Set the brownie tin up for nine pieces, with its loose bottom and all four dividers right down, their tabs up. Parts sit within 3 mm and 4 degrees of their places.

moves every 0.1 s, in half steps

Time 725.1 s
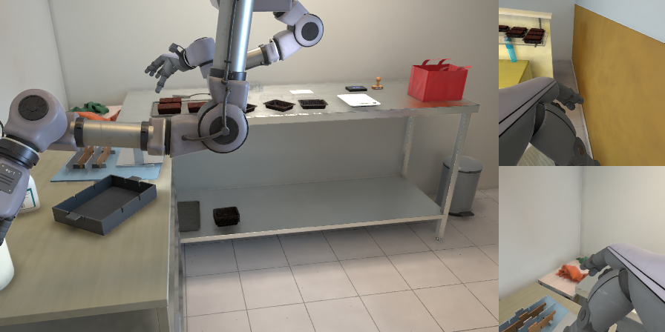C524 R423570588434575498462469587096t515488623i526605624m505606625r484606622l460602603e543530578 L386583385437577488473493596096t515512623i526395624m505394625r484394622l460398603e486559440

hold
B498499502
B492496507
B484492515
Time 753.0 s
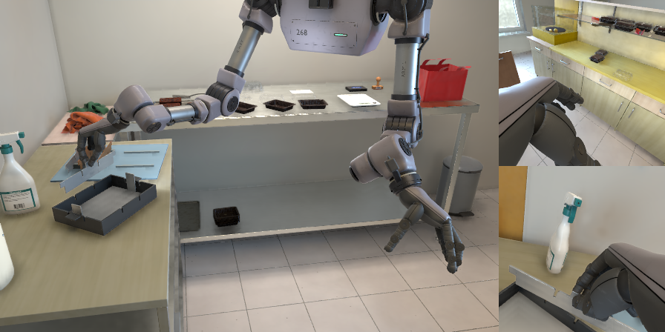C524 R388613517478595477406486530000t515541624i521554625m505553625r488543556l472540551e478584580 L583618417467577445410493544096t515512623i526395624m505394625r484394622l460398603e609594528

R542522442501530498500
R529530461501522498500
R515530478
R505520494500504500500
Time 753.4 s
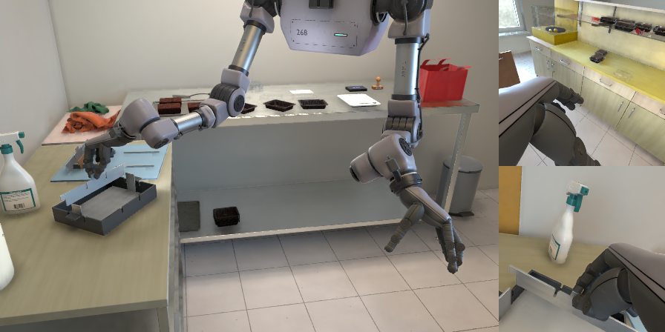C524 R393618510476595481410486542000t515541624i521554625m505553625r488543556l472540551e483582569 L583618417467577445410493544096t515512623i526395624m505394625r484394622l460398603e609594528

hold
R500500500
hold
hold
hold
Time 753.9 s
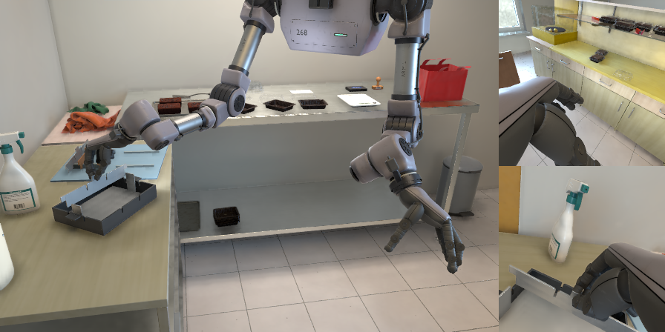C524 R393619510476595481411486543000t515541624i521554625m505553625r488543556l472540551e483582568 L583618417467577445410493544096t515512623i526395624m505394625r484394622l460398603e609594528

hold
R499498502
hold
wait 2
R500502500499498502500
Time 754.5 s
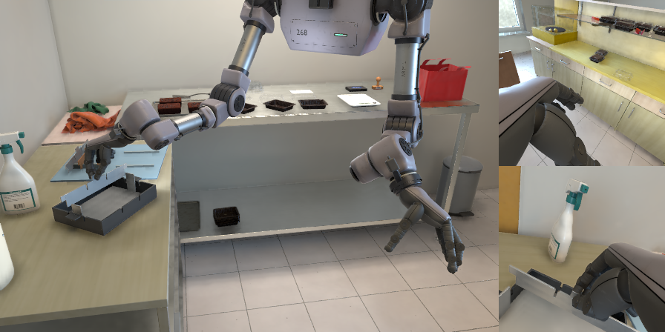C524 R393619510476595481411486543000t515541624i521554625m505553625r488543556l472540551e483582569 L583618417467577445410493544096t515512623i526395624m505394625r484394622l460398603e609594528

R501506498499496502500
R503510499497494501500
R501510498497494501500
R500510500
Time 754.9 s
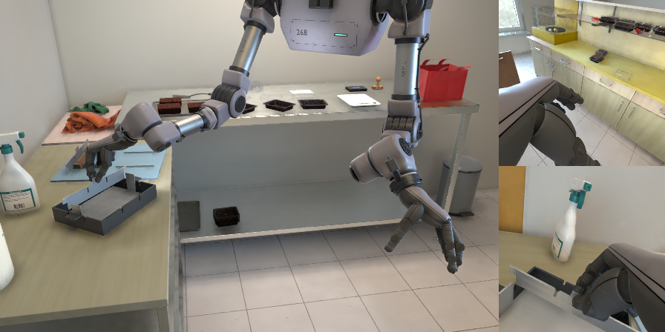C524 R393621510476595478409486539000t515541624i521554625m505553625r488543556l472540551e484583570 L583618417467577445410493544096t515512623i526395624m505394625r484394622l460398603e609594528

R500510500499498502500
R500512500
R502512501
R500510500497500501500
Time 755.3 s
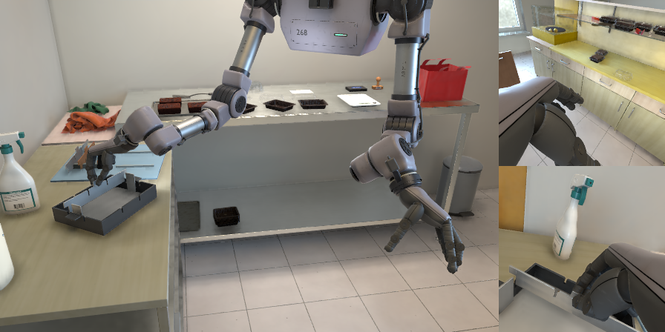C524 R393623510476594478409485539000t515541624i521554625m505553625r488543556l472540551e484583571 L583618417467577445410493544096t515512623i526395624m505394625r484394622l460398603e609594528

R500510500
R501512503
R503510503
R501510503
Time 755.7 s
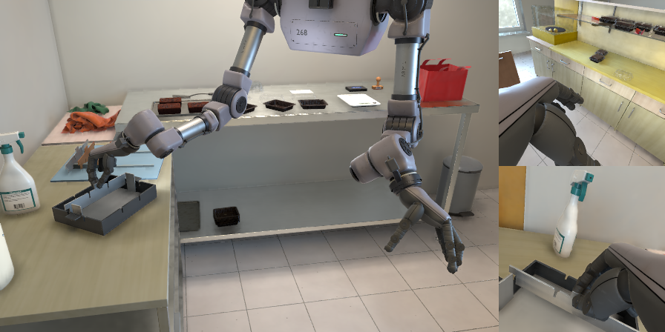C524 R394626510475594477409486539000t515541624i521554625m505553625r488543556l472540551e484584571 L583618417467577445410493544096t515512623i526395624m505394625r484394622l460398603e609594528

R500510500501500498500t502518493i499489496
R500510500503500499500
R499510497503500499500
R499512497503500499500
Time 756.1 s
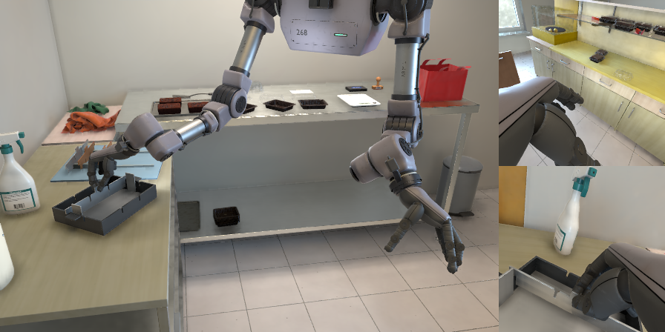C524 R394628510476595478409486539000t515541624i521554625m505553625r488543556l472540551e484583571 L583618417467577445410493544096t515512623i526395624m505394625r484394622l460398603e609594528

R499510497503500497500
R498510499
R498510499503500499500
R500508500
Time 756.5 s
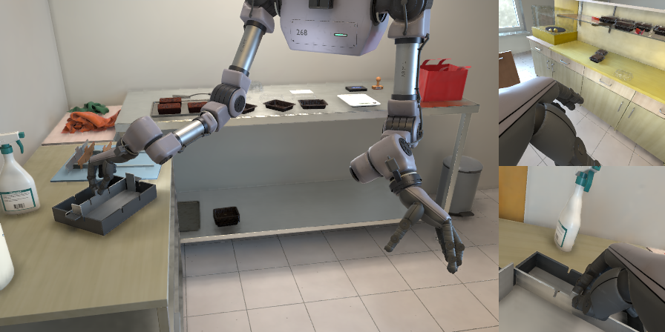C524 R393630510477595480409486539000t515541624i521554625m505553625r488543556l472540551e483583569 L583618417467577445410493544096t515512623i526395624m505394625r484394622l460398603e609594528

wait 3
Rt501510497i500494498m500496498
R500500500t500499500i500499500m500499500
Ri500501500m500501500
R500498500
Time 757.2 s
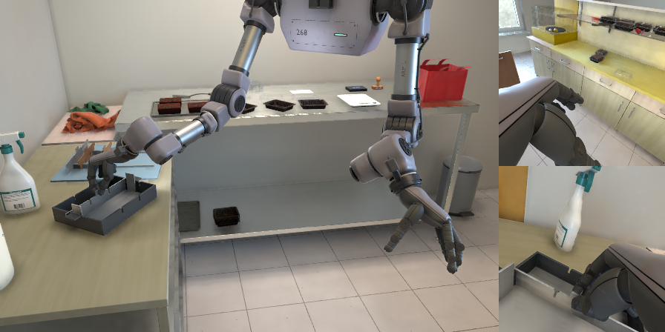C524 R393630510477595480409486539000t515539624i521555625m505554625r488543556l472540551e483582569 L583618417467577445410493544096t515512623i526395624m505394625r484394622l460398603e609594528

Rt500500499i500501500m500501500
Rt500499500i500501500m500501500
Rt500498500i500503500m500503500
Rm500502500
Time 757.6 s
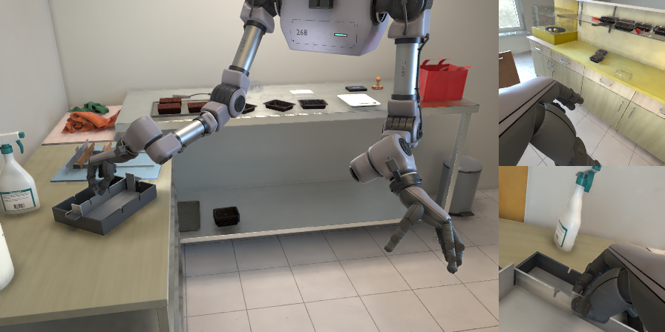C524 R393630510477595480409486539003t515538624i521557625m505556625r488543556l472540551e483582569 L583618417467577445410493544096t515512623i526395624m505394625r484394622l460398603e609594528

Ri500501500r500499502l500499502
R500498500t500499500m500501500r500497506l501498505
R500486500t500499500r500497506l501498506
R498470504i500501500r500498506
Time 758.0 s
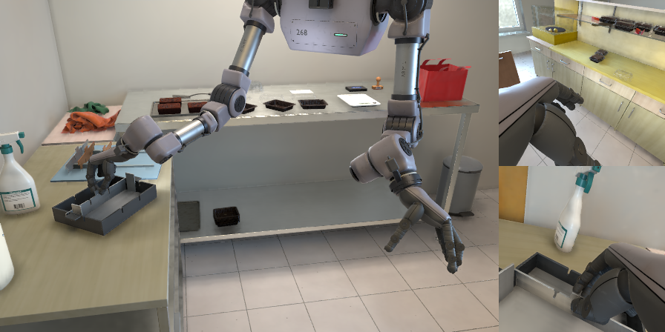C524 R393629510477595480409486539006t514536624i521558625m505558625r489541561l473538556e483583569 L583618417467577445410493544096t515512623i526395624m505394625r484394622l460398603e609594528

R491454515500498500500r500500505l500500503
R481446531499496502500l500500502
R466458559499492502500r500500502
R456478581499488502500
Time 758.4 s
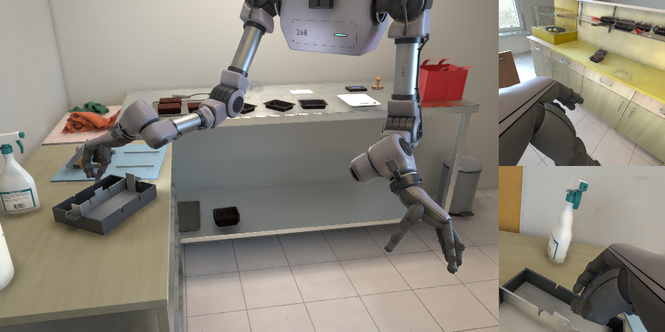C524 R391620514477595479408485537007t514536624i521559625m505558625r489540565l473538559e481584576 L583618417467577445411493544096t515512623i526395624m505394625r484394622l460398603e609594528

R447490595497486501500
R447496595497486501500
R445496594499486502500
R445498594499486502500
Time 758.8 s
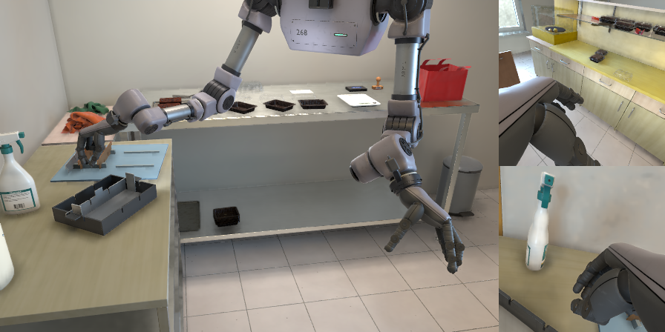C524 R379618536478595476405485527007t514536624i521559625m505558625r489540566l473538559e473585597 L583618417467577445411493544096t515512623i526395624m505394625r484394622l460398603e609594528

R446498592497488501500
R447498595497488501500
R447498595499486502500
R445498594499486502500
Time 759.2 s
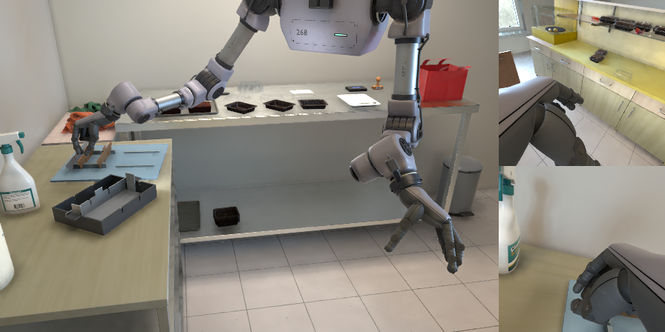C524 R368618555480594472403484517007t514536624i521559625m505558625r489540566l473538559e464579618 L583618417467577445411493544096t515512623i526395624m505394625r484394622l460398603e609594528

R445498594497486501500
R445498594497486501500
R447500595499488502500
R449502591499488502500
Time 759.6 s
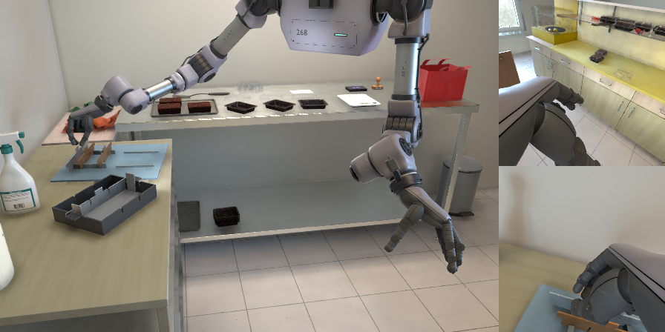C524 R357618574482593469402484508007t514536624i521559625m505558625r489540566l473538559e457567634 L583618417467577445411493544096t515512623i526395624m505394625r484394622l460398603e609594528

R454510580499488502500
R461518570497490501500
R474526545
R487528523500498500500
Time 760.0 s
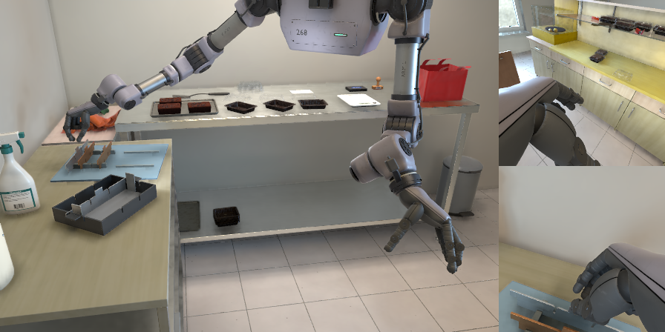C524 R350620587484593467401483502007t514536624i521559625m505558625r489540566l473538559e454562638 L583618417467577445411493544096t515512623i526395624m505394625r484394622l460398603e609594528

hold
R499506502
hold
R500502500
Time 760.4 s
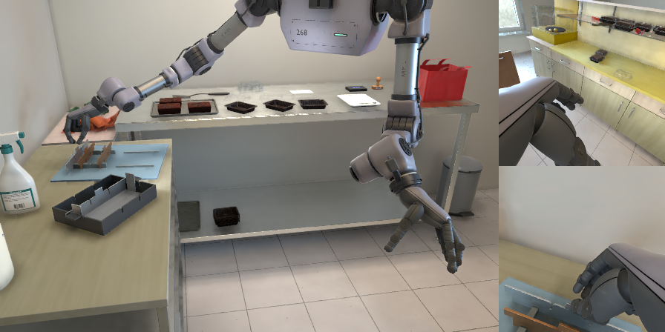C524 R349623589484593467401483501007t514536624i521559625m505558625r489540566l473538559e454563637 L583618417467577445410493544096t515512623i526395624m505394625r484394622l460398603e609594528

hold
hold
R500508500
R500516500
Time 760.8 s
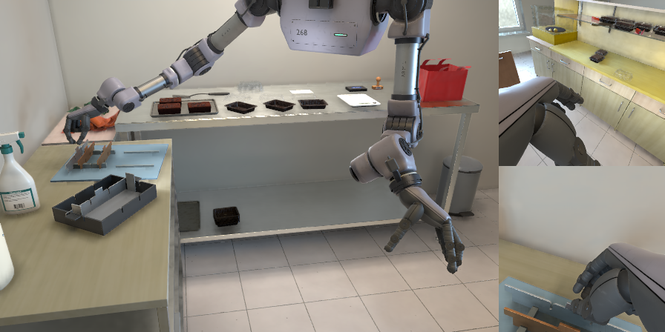C524 R349624589484593467401483501007t514536624i521559625m505558625r489540566l473538559e454563636 L583618417467577445410493544096t515512623i526395624m505394625r484394622l460398603e609594528

R500524500
R498524499
R500522500
R501518498
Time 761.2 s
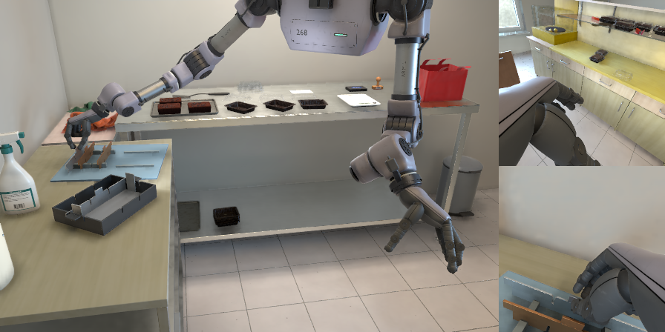C524 R349628589484593467401483501007t514536624i521559625m505558625r489540566l473538559e454566633 L583618417467577445410493544096t515512623i526395624m505394625r484394622l460398603e609594528

R500512500
hold
hold
Rt501501500i500498500m500499500
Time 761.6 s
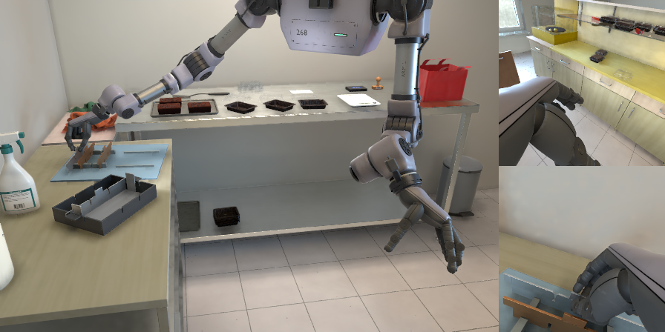C524 R349630589484593467401483501007t515536624i521559625m505558625r489540566l473538559e455567631 L583618417467577445410493544096t515512623i526395624m505394625r484394622l460398603e609594528

Rt501504500i500495500m500495500
R500500500t500504500i500495500
Rt500504500i499494500m500495500
Rt500502499i500498499m500499499
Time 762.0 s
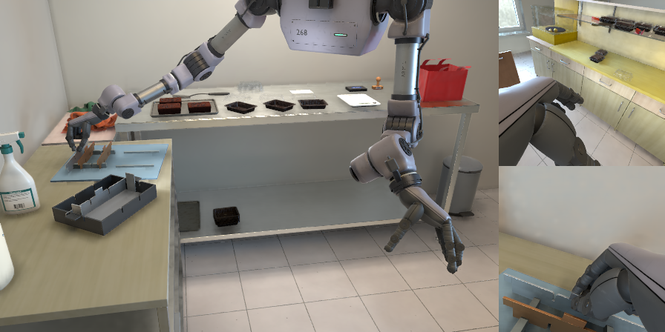C524 R349630589484593467401483501000t515539625i521554626m505554626r489540566l473538559e455567631 L583618417467577445410493544096t515512623i526395624m505394625r484394622l460398603e609594528

Rt501511496i500495497m500496497r500500498l500500499
Rt502519492i499492496m500492495r500500497l500500497
Rt503520491i499491496m500491495r500500497
Rt503519492i499490496r500500497l500500498
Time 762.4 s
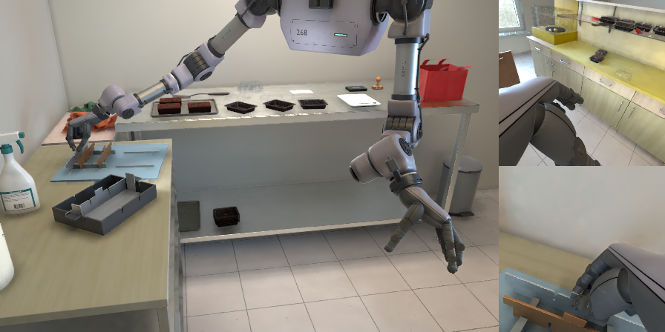C524 R349630589484593467401483501000t515541623i521553625m505554625r489540563l473538557e455567631 L583618417467577445410493544096t515512623i526395624m505394625r484394622l460398603e609594528

R500496500r500500497l500500498
R500484500r500500497l500500498
R500468500r500500497l500500498
R499442502
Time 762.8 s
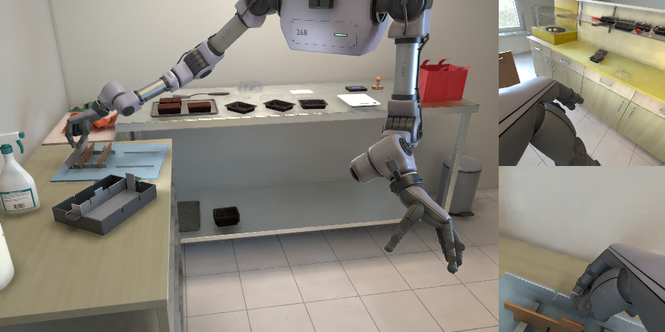C524 R349626589484593467401483501000t515541623i521553625m505553624r489540559l473538554e454565634 L583618417467577445410493544096t515512623i526395624m505394625r484394622l460398603e609594528

R504426495r500501498l500501498
R521430468500504500500
R543448436500508500500
R558472417499512497500r500501498l500501499
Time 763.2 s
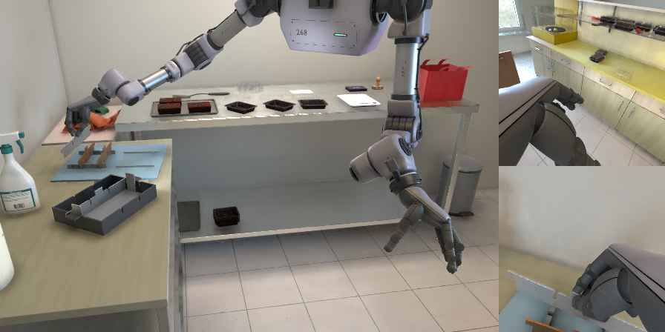C524 R354613581482593468402483505000t515541623i521553625m505553624r488541557l473539552e453559642 L583618417467577445410493544096t515512623i526395624m505394625r484394622l460398603e609594528

R561484411499512497500
R562492410499514497500
R562494410500514500500
R562496410498512499500
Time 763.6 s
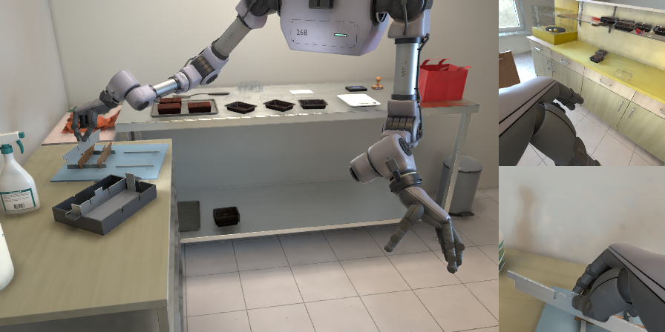C524 R367611562480593470402484515000t515541623i521553625m505553624r488542556l472540552e459570633 L583618417467577445410493544096t515512623i526395624m505394625r484394622l460398603e609594528

R563496408499512497500
R561496411499512497500
R562494410501514498500
R562496410501514498500
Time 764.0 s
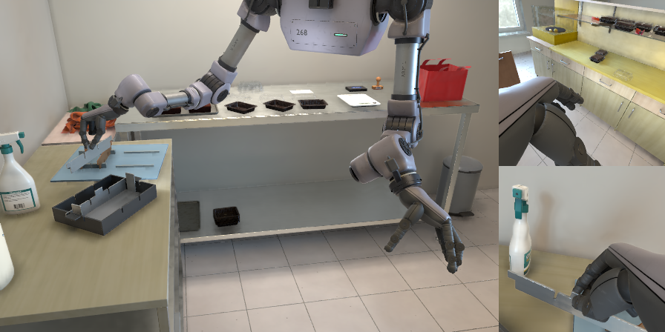C524 R380610544478593471404485524000t515541623i521553625m505553624r488542556l472540552e469583613 L583618417467577445410493544096t515512623i526395624m505394625r484394622l460398603e609594528

R562496410501512498500
R562496410498512499500
R562496410498514499500
R562496410499514497500
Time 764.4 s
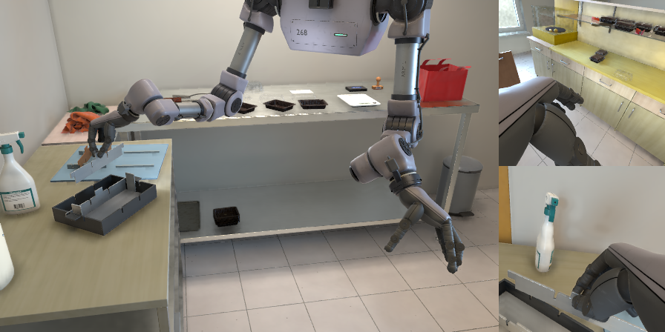C524 R392610525476593473407486534000t515541623i521553625m505553624r488542556l472540552e480588591 L583618417467577445410493544096t515512623i526395624m505394625r484394622l460398603e609594528

R562496410501514498500
R559500415501512498500
R554510421500512500500
R541526440498508499500
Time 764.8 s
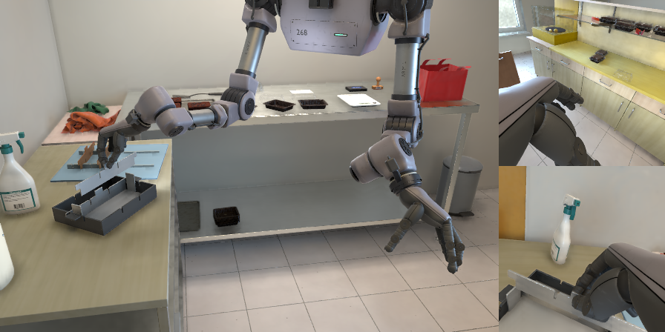C524 R404611508475594475410487542000t515541623i521553625m505553624r488542556l472540552e491586571 L583618417467577445410493544096t515512623i526395624m505394625r484394622l460398603e609594528

R529542456498506499500
R514544480
R505536494
R499520502
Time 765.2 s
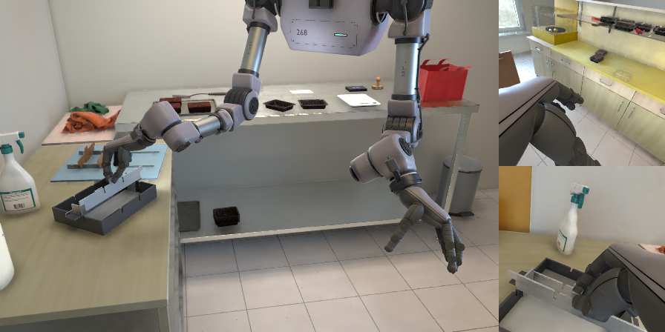C524 R407618504475594475411487543000t515541623i521553625m505553624r488542556l472540552e494585567 L583618417467577445410493544096t515512623i526395624m505394625r484394622l460398603e609594528

hold
hold
hold
R497500501
R496504500499498502500
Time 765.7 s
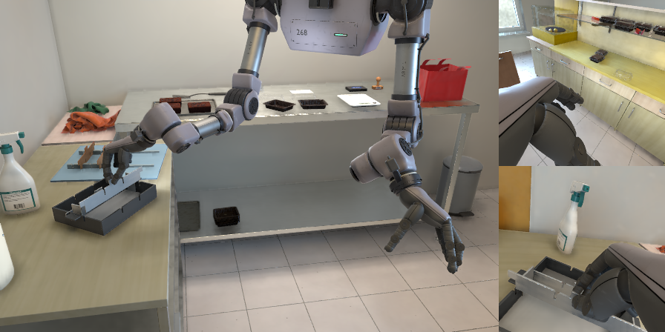C524 R406619504475594475411487543000t515541623i521553625m505553624r488542556l472540552e494585568 L583618417467577445410493544096t515512623i526395624m505394625r484394622l460398603e609594528

R495508497498498504500
R496510500498498504500
R498510499
R498510499497498501500
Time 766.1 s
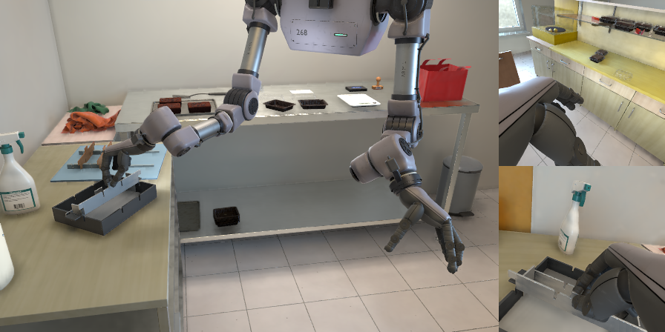C524 R406621504473593474410486542000t515541623i521553625m505553624r488542556l472540552e494585569 L583618417467577445410493544096t515512623i526395624m505394625r484394622l460398603e609594528

R500510500
R499512502
R501512503
R502512501499500502500
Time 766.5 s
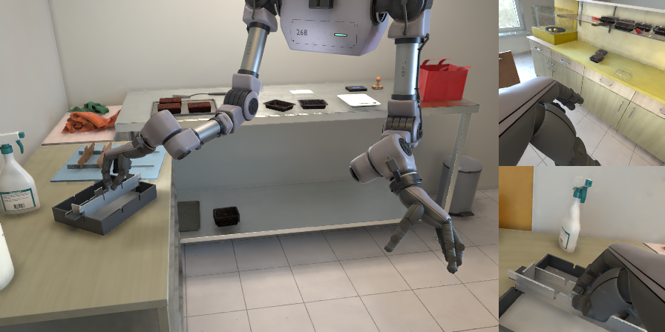C524 R406624504473592473410486542000t515541623i521553625m505553624r488542556l472540552e494586569 L583618417467577445410493544096t515512623i526395624m505394625r484394622l460398603e609594528

R502510501
R501510503
R501508503
R499510502501500498500
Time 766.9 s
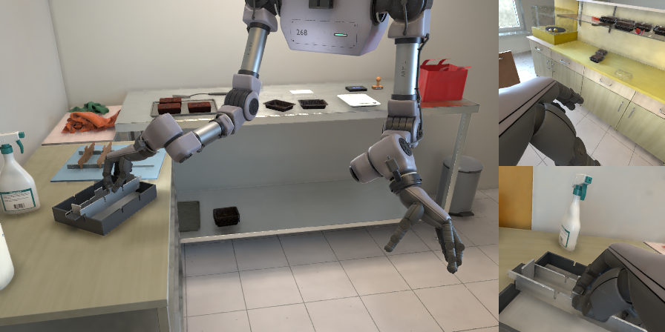C524 R406626505473592472410486542000t515541623i521553625m505553624r488542556l472540552e494586570 L583618417467577445410493544096t515512623i526395624m505394625r484394622l460398603e609594528

R501510498
R499510497503502499500
R499510497504500500500
R499510497505500498500
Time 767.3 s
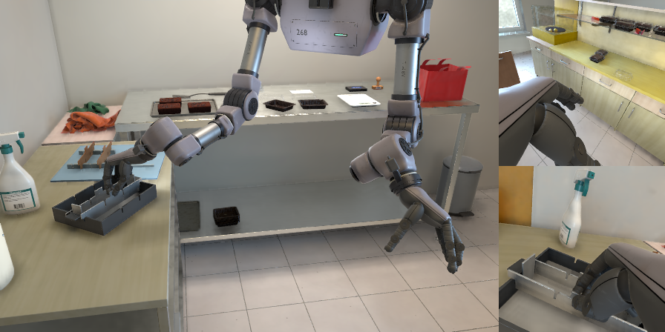C524 R406629504473593475410486542000t515541623i521553625m505553624r488542556l472540552e494586569 L583618417467577445410493544096t515512623i526395624m505394625r484394622l460398603e609594528

R499510497
R501510498
R500508500
hold
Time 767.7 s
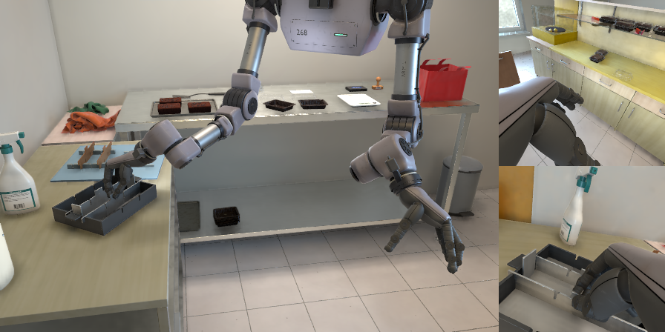C524 R406631504474593476410486542000t515541623i521553625m505553624r488542556l472540552e493585568 L583618417467577445410493544096t515512623i526395624m505394625r484394622l460398603e609594528

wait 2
Rt503514495i499492497m500494498r500501500l500501499
Rt501505498i500497499m500498499l500500499
R500498500t500499500i500501500m500500499r500499500l500499500
R500496500m500501500r500499500l500499501
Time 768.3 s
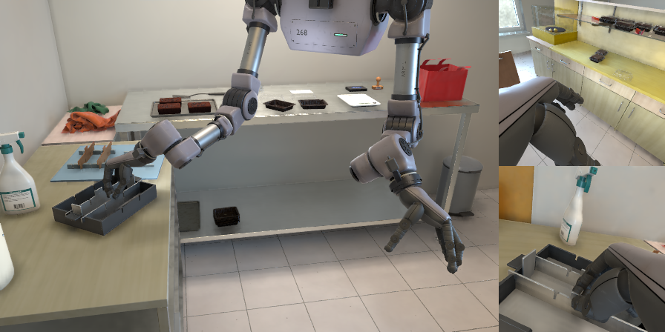C524 R406631504474593476410486542000t515540624i521554625m505553625r488543556l472540551e493585568 L583618417467577445410493544096t515512623i526395624m505394625r484394622l460398603e609594528

Ri500501500m500501500
Rt500500499i500501500m500501500
Rt500499500i500502500m500502500
Rt500499500i500501500
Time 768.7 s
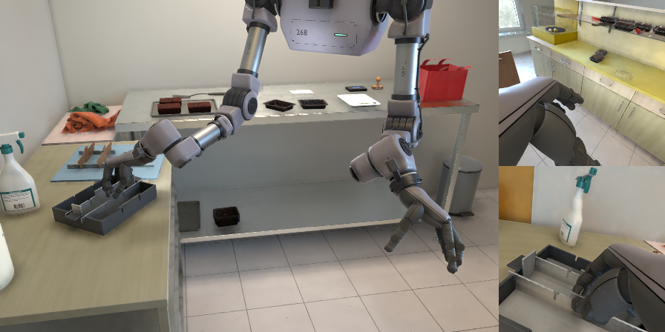C524 R406630504474593476410486542002t515538623i521556625m505555625r488542556l472539552e493585568 L583618417467577445410493544096t515512623i526395624m505394625r484394622l460398603e609594528

R500498500
R500486500t500499500i500501500m500501500r500499504l500499503
R499470502m500501500r500499507l500499505
R493454515503498499500t500498501i500501500r500499508l500499505
